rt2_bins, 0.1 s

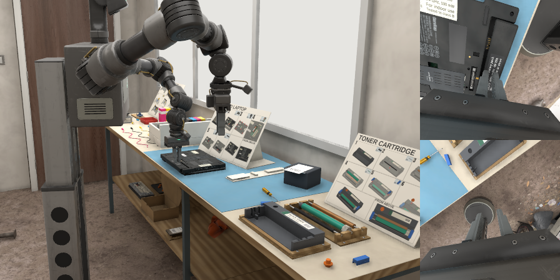R 447 -293 1143, 0 0 -100, 0 -100 0, 30. L 330 394 846, 0 0 -100, -94 -34 0, 9. Base. Camera 258 -1688 1457, 11 97 -24, 99 -11 0

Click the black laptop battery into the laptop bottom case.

0 128 128 128 128 128 128 184 128 128 129 128 127 128 233 128 128 128
